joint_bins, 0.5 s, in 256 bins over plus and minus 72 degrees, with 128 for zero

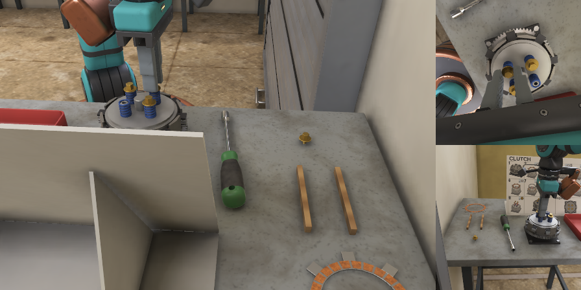R joints -23 -7 111 0 75 122, 543 203 116, 1 0 -100, 99 -16 1, 17. Camera 1064 285 391, -79 2 -61, 3 100 0

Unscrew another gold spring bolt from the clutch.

128 128 128 128 128 61 0
